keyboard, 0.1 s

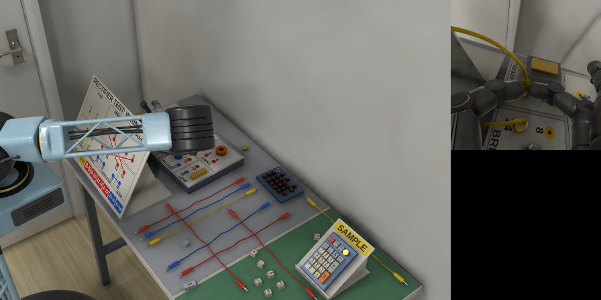R -298 1290 1629, -56 49 67, 69 -17 70, 3, tips 0 -14 159, 30 94 177, 0 12 161, -30 94 177. Base. Camera 1358, 0 65 76, 100 -1 0

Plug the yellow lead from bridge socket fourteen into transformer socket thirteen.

> f1 x3
